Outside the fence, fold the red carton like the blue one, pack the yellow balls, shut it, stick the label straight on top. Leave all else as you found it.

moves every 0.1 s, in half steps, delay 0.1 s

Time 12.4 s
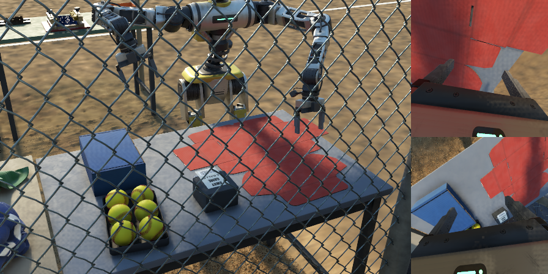C528 R445659655535593490593466515110e397609729 L609710662504598478589507546110e626622735

R543588433503506488500e525582435
R556590437504502491500e536576433
R567590441504500495500e546566430
R579590446503498497500e555560430
R587586451504496502500e565556432
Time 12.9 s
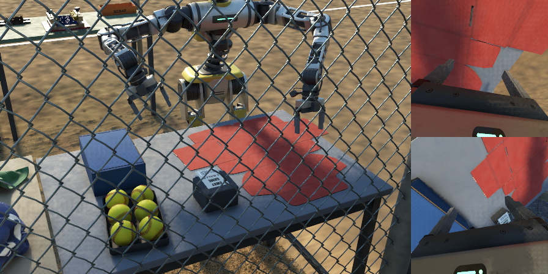C528 R459682639543590493590458511110e405630711 L609710662504598478589507546110e626622735

R596580457503492503500e573548433
R600574461500490506500e579538435
R601566466498488510500e583530441
R600556472497488512500e587526447
R599546476495486513500e588520454
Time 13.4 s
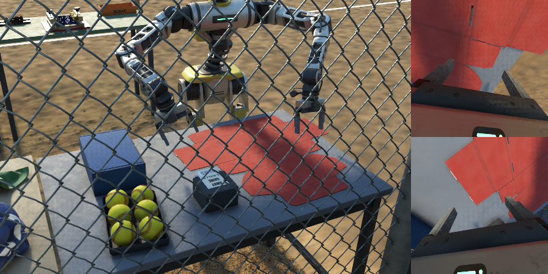C528 R485702628539592498591463519110e425642693 L609710662504598478589507546110e626622735

R595538479492486514500e586510460
R590530481489486515500e584502465
R582520484488486514500e576500473
R575512486488486514500e574496478
R566508486488488514500e568494482
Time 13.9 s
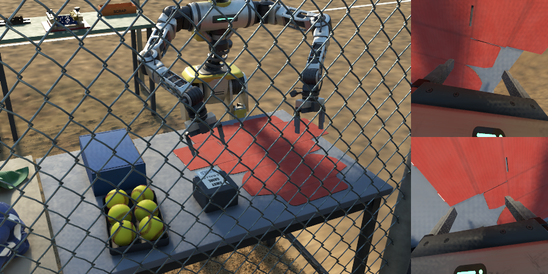C528 R509710623527596495591477533110e448645683 L609710662504598478589507546110e626622735

R559504488488488513500e562492487
R550500488489490511500e554492490
R543496490490492509500e546492493
R534496492491494507500e535494495
R524496495493494506500e525494497
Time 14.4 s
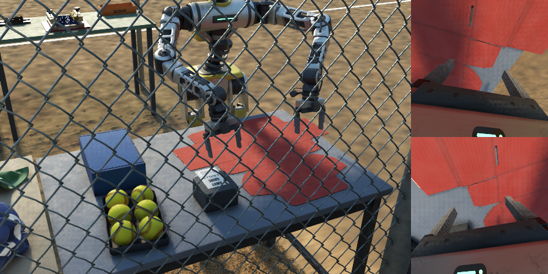C528 R524711621517598487590490543110e464643679 L609710662504598478589507546110e626622735

R516498498497496503500
R507500499
hold
hold
hold
R500528506504500502490 L501528507504500502490
